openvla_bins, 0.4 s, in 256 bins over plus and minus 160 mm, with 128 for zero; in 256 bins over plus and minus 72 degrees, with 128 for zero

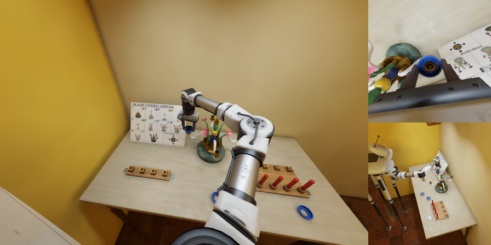R 29 38 769, 2 80 61, -94 -20 29, 56. Base. Camera 1486, 0 -79 -62

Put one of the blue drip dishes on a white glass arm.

129 134 132 128 128 128 107 128 128 128
